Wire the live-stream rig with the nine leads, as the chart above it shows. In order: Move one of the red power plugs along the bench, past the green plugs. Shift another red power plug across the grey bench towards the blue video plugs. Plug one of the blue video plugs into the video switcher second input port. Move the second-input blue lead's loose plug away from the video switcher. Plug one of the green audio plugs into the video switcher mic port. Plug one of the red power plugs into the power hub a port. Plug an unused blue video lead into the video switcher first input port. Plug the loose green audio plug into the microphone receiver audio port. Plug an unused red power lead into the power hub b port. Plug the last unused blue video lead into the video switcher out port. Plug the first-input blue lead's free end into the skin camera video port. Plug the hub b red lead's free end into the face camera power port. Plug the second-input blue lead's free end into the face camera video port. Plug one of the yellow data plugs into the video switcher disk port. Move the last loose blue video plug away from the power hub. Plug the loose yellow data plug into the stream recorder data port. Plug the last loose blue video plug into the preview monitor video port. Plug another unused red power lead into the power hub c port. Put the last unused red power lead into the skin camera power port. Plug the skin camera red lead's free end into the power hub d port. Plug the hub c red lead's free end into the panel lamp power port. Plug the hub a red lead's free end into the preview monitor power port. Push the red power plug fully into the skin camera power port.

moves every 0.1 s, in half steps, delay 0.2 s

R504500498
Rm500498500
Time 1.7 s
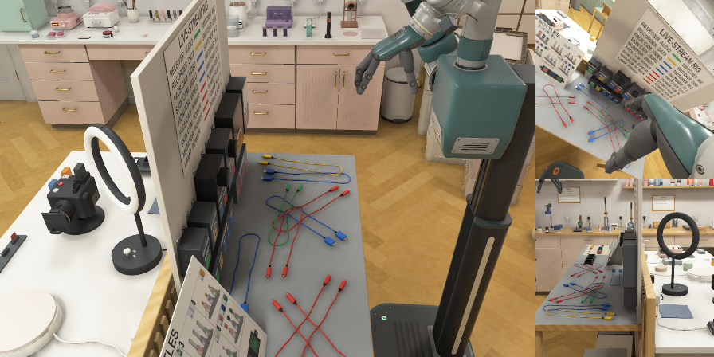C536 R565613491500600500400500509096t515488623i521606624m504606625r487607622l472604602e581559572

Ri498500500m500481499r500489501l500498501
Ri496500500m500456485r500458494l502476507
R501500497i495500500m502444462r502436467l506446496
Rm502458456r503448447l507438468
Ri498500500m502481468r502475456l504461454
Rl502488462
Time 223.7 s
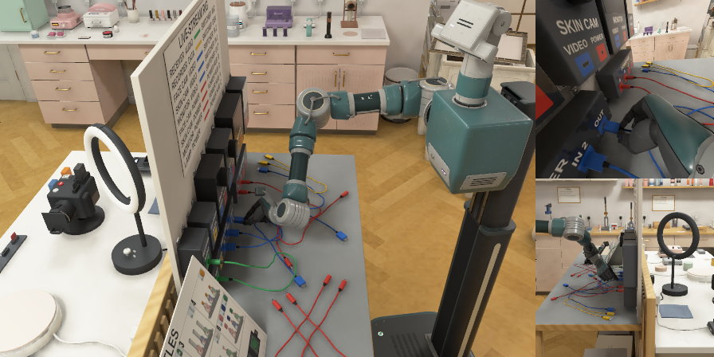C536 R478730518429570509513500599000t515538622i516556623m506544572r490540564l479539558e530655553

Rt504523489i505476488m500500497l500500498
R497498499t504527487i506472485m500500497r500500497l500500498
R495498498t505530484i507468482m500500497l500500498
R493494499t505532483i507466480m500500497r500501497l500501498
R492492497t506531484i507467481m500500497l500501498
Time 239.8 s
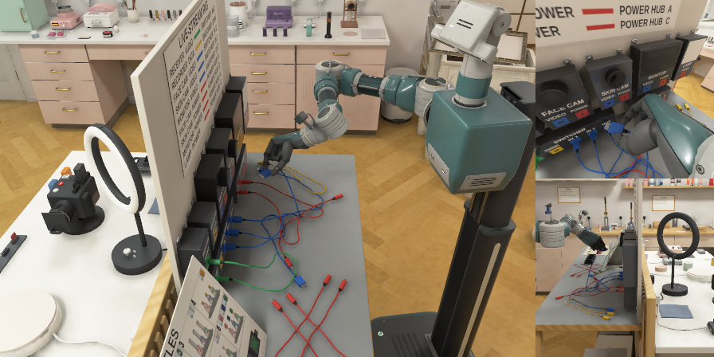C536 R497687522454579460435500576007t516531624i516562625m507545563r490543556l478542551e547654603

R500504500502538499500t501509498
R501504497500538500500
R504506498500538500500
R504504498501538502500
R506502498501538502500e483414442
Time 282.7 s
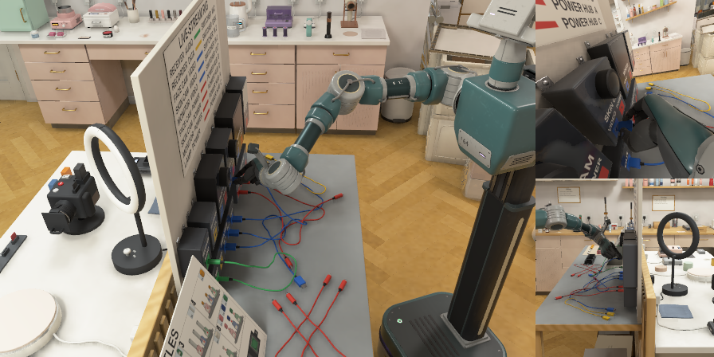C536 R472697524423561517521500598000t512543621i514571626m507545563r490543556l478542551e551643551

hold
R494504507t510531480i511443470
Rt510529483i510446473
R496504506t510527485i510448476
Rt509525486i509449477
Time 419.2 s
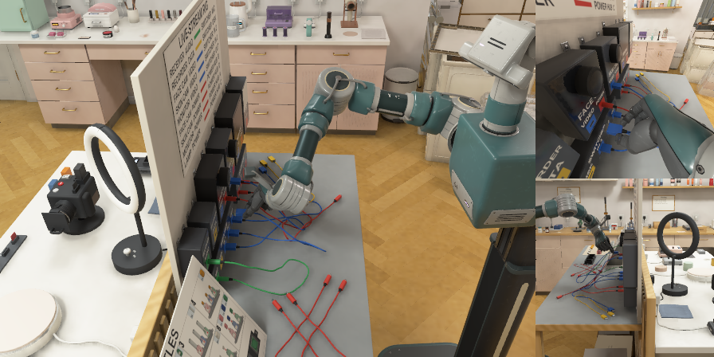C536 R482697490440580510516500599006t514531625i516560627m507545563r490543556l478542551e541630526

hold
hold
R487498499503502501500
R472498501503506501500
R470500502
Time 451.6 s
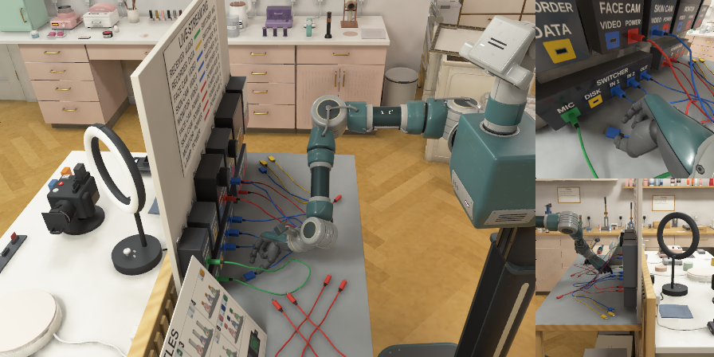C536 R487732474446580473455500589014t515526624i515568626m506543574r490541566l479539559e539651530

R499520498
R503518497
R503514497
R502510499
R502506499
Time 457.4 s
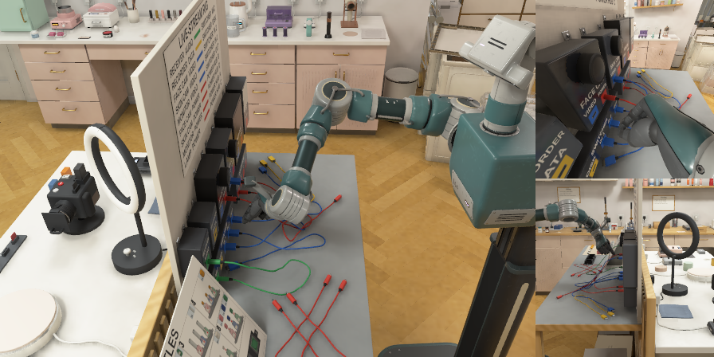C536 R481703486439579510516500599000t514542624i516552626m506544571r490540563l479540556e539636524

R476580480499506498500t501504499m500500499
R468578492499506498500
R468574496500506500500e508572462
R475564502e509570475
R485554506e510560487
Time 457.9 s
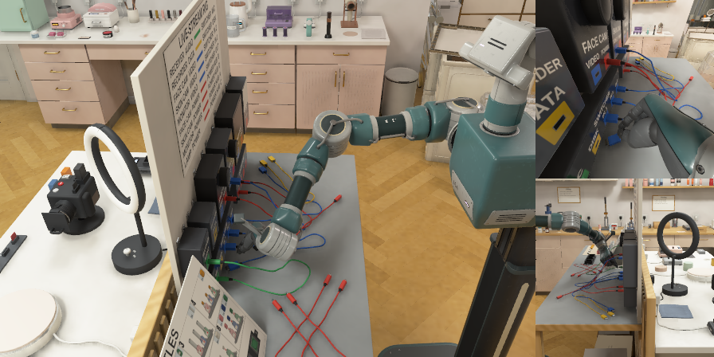C536 R475724479441580514522500597000t515542624i517553626m507544568r490541560l479540554e538652510

R494540507498500501500e507550497
R499530503t501503498e508542499
R501516502500500500500
Rt500506497i502493497m500500501r500500501l500500501
R502506499t500512496i502487495m500500499r500501500l501500500
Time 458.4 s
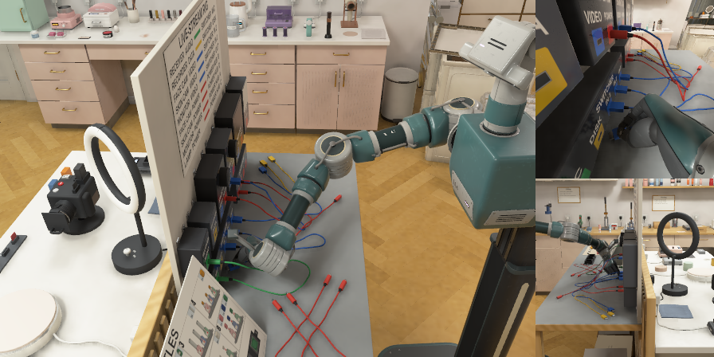C536 R472735480441580514523500597000t516542624i517553626m507544568r490541560l479540554e540666507

Rt500516494i502484493m500501498r500501498l500500498
Rt500515495m500500497
R504504498m500500497r500501497
R509504496t500515495m500500497l500501498
R512504493r500501498e503510503
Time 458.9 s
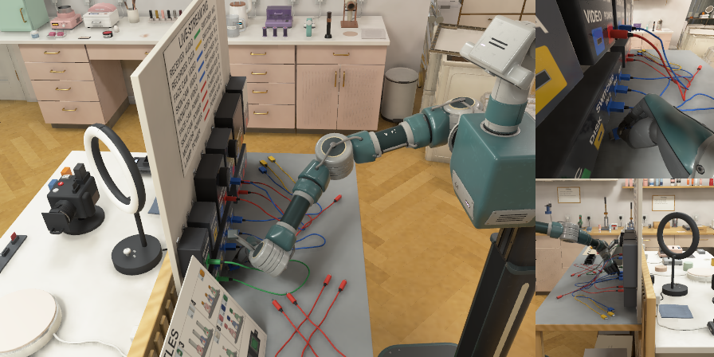C536 R472735480441580514523500597000t516543623i517552625m507544566r490542559l478541553e541667507

R517502489500498500500t500516494i503483493m500501498
R524502484500496500500
R528502480
R530502479499496498500r499500499
R531502476499494498500
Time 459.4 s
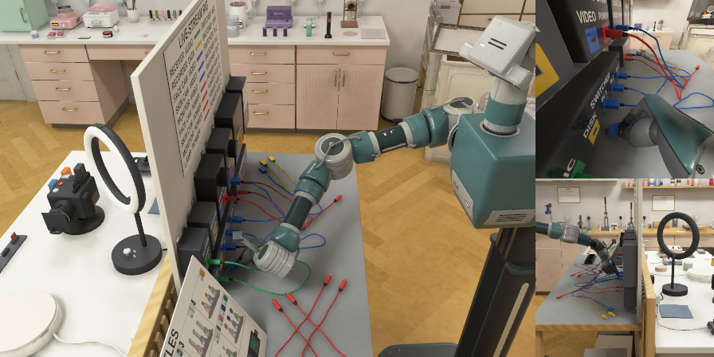C536 R475735478441579513522500598000t515543624i516552626m507545563r490543557l478542551e541668508

R529498477500494500500
R530498479
R527498482500496500500
R522498484t501511496i502487495m500500499r500501499l500501499
R513498490t500502499i501495499
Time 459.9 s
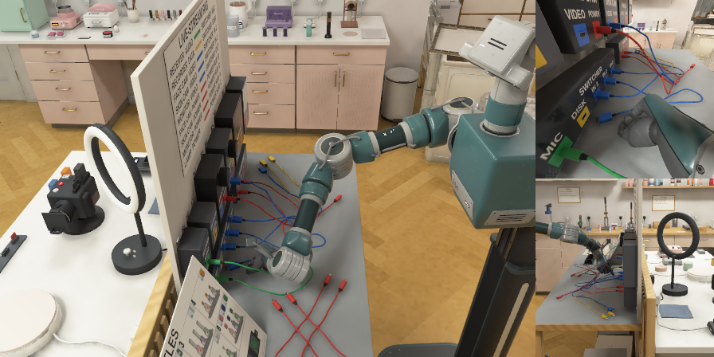C536 R482736473441580511518500598000t515543624i516552626m507545562r489543556l478542551e541668508

Ri501496499m500500502r500500501l501500501
Rm500499504r500499503l501499503
Rm500499505r500499504l501498503
Ri501497499r500499503l501499503
R501492502t500501499i500499500m500500502
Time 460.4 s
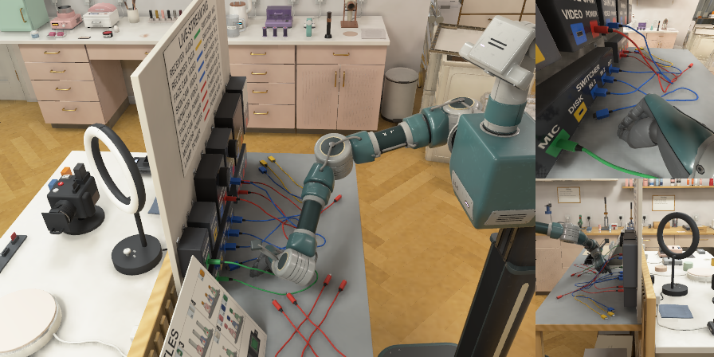C536 R485736471441580510517500599000t515541624i517552626m507544565r490542558l478541552e541668508

R497482508500504500500t500492500i499509501m500500504r500498503
R481474517501510502500t500482500i498520501m500500506r500499505l500500502
R461474527501518502500t500480500i498522500m500500506r500500504l501498504e502508490
R460484528500520500500t500486500r500501503e505518487
R475500523499518498500i499507499r500500502l500499503e506524484
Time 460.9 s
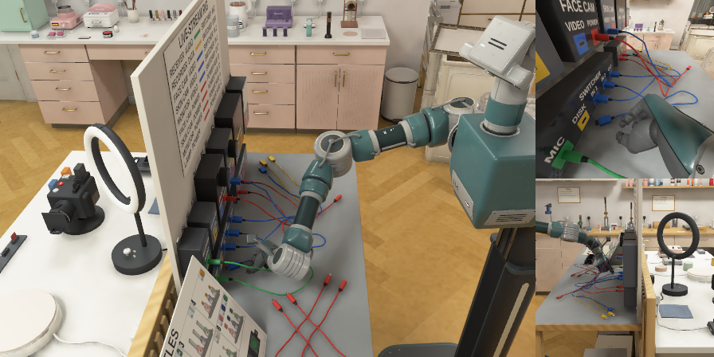C536 R481732473441580513522500598008t515530624i516563628m507544571r490540563l479541555e540666509

R489510515500512500500e507524486
R492518512e508524488
R489520511t500501500e506522489
R488520507e505514485
R489518505e505512481
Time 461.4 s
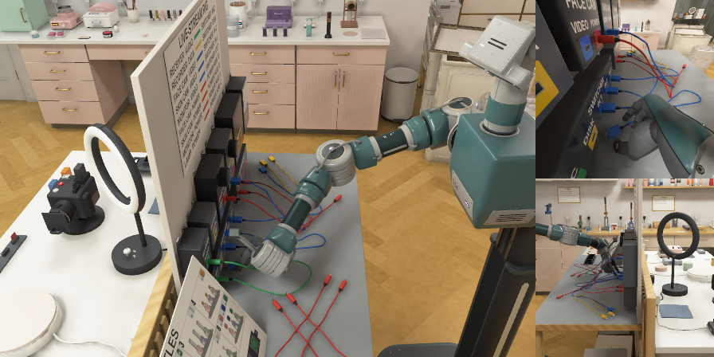C536 R475734479443580519533500594024t515520624i515574626m507544574r490541566l478539559e542671506

R492516501i500499499e505512481
R494512500500500500500i500498499
R496508502
R498504501i500498499
hold
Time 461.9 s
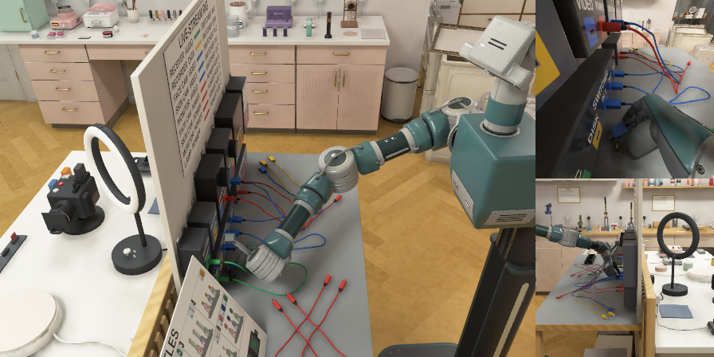C536 R472738480443580520533500594022t515521624i515572625m507544574r490541566l478539559e543674503

Ri501499500
hold
hold
R498502501t500501500
R496500502t500504500i500496500
R496498502
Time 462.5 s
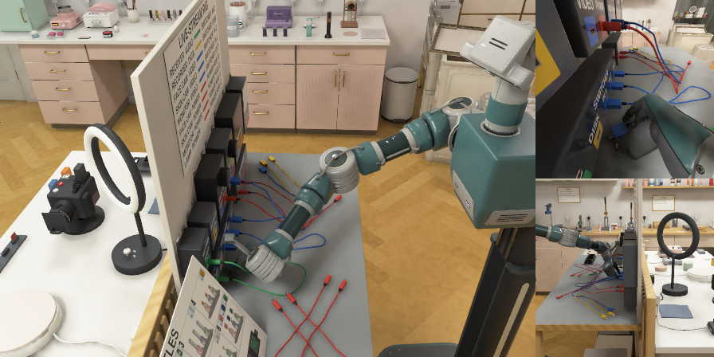C536 R472738480443580520533500594021t515522624i515571625m507544574r490541566l478539559e544674502

R498498501
Rt499503500i500496500
R503500497t499503500
R503500497t499503500i500496500
R502500495t499504500i500496500
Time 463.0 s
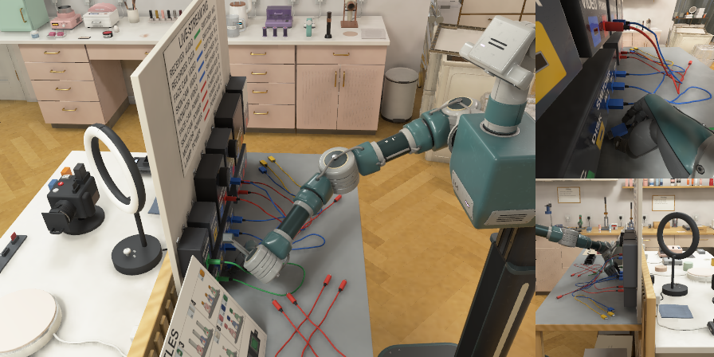C536 R471738480443580520533500594016t516525624i515568625m507544574r490541566l478539559e544674501

Rt499500500i500499500
Rt500503499i501496499
Rt500507498i501492498m500500497r500500497l501501498
Rt500508498i501491498
Rt499504499i500497499m500500497r500500497l501501497
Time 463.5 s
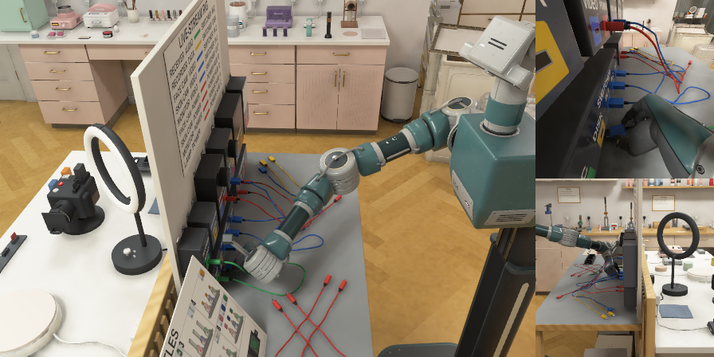C536 R471738479443580520533500594012t516528624i515566625m507544574r490541566l478539559e544674501

Rm500500497r500500497
Rm500500497l500500498
Rm500500497r500500497l500500498
R503498501r500501498
R503498503
hold
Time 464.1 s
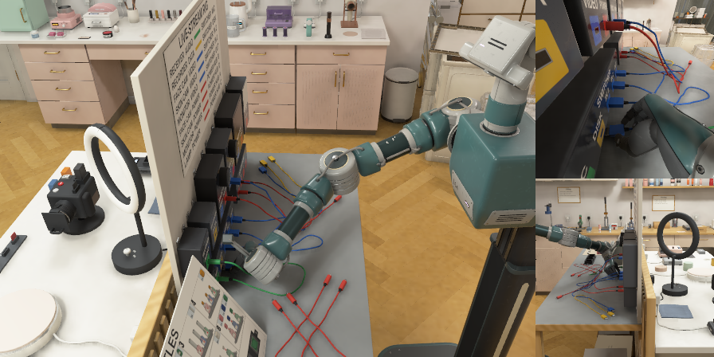C536 R471738479443580520533500594009t516529624i515564625m507544568r490541561l479540555e544674501

hold
hold
R518496492500498500500
R533494486500492500500
R537494485501484502500
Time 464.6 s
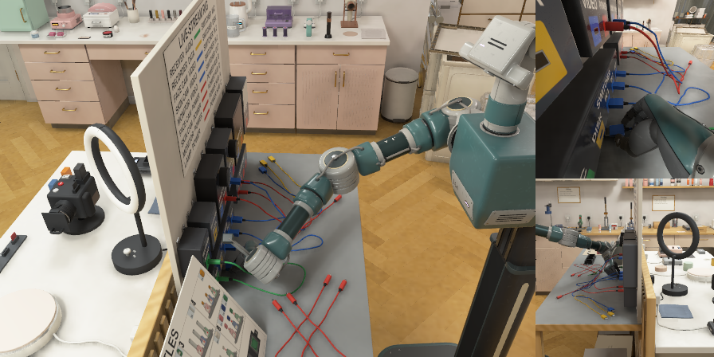C536 R471738480443580520533500594009t515529624i515564625m507544567r490541560l479540554e544674501

R531496487501476502500
R528498488500470500500t501503500
R528498488500468500500i500496499
R528500488500468500500
R526500489500468500500
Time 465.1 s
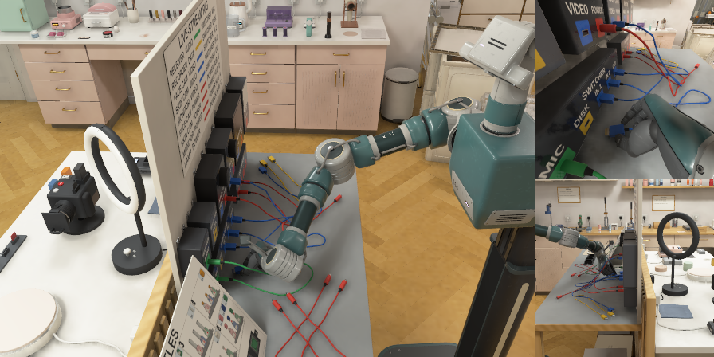C536 R479737476440580510516500599009t515529624i515564625m507544567r490541560l479540554e542673512

R524500490500470500500t500504499
R520500492500474500500
R517502493502480499500
R512504493500486500500
R508502494500492500500
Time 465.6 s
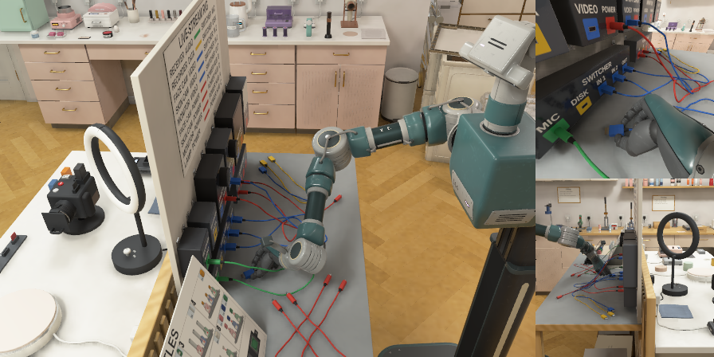C536 R485737473440580494491500600009t516529624i515563625m507544567r490541560l479540554e541670522

hold
hold
hold
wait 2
R499500498
hold
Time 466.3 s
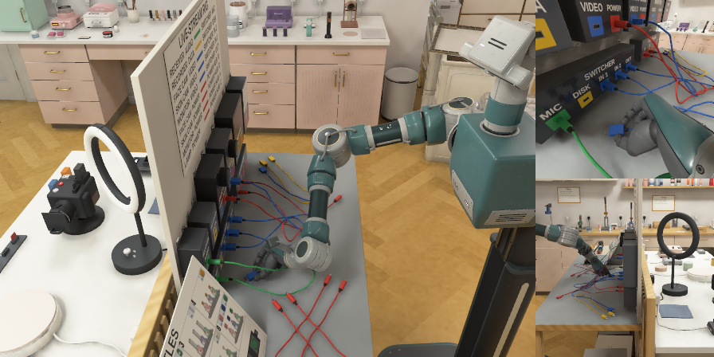C536 R487738472441580489482500598009t516530624i515563625m507544567r490541560l479540554e541670524

R501498497
hold
hold
Rt500503499i500498500
Rt500501500i500499500
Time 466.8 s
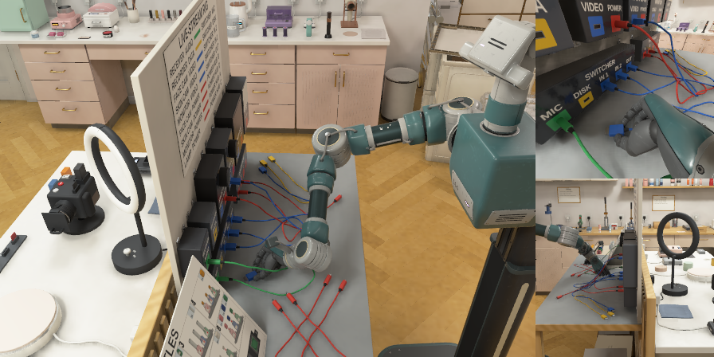C536 R486738472441580489482500598009t516530624i515563625m507544567r490541560l479540554e541670524

Rt500499500i500501500
Rt500498500
Rt500498500i500502500
Rt500498500
Rt500498500
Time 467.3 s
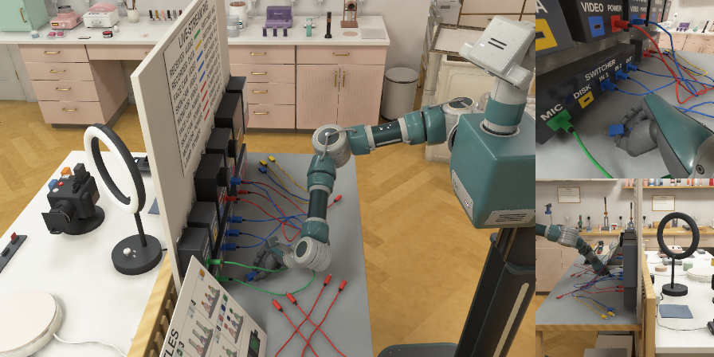C536 R486738472441580489482500598011t515528624i515565625m507544567r490541560l479540554e541670524

Rt500498500i500501500m500500502r500500502l500500502
Ri500502500m500501503r500500503l500499504
R502500499500496500500m499501504r500500503
R502502499500492500500m499500502
Rm500500502r500500502l500500502
